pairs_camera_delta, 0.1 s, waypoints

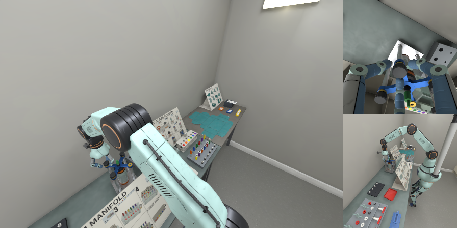R -380 285 664, 0 85 53, 72 -37 59, 39, tips 0 -28 146, 24 13 146, -24 14 147. Base. Camera 804, 0 -85 -53

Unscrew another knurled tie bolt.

position x=+0 y=-1 z=-1 rotation rx=+0.0 ry=+23.3 rz=+14.6 grip=+1 thumb thumb_x=+0 thumb_y=+0 thumb_z=-1 index index_x=+0 index_y=+1 index_z=-1 middle middle_x=+0 middle_y=+0 middle_z=-1 | base forward=-1 left=+0 turn_left=+0.0
